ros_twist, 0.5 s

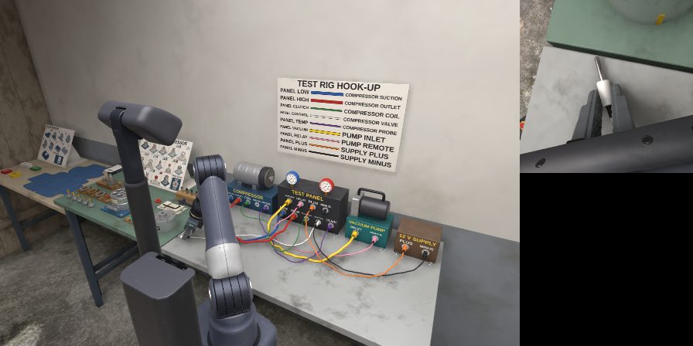R 330 454 837, -23 44 -87, 89 46 0, 13. Base. Camera -466 -441 1643, 77 49 -41, 52 -85 -3

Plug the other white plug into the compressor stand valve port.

twist: {linear: {x: 0.034, y: -0.064, z: 0.031}, angular: {x: 0.00, y: 0.00, z: -0.02}}
gripper: {position: 0.000}
cmd_vel: {linear: {x: 0.000, y: 0.000}, angular: {z: 0.000}}
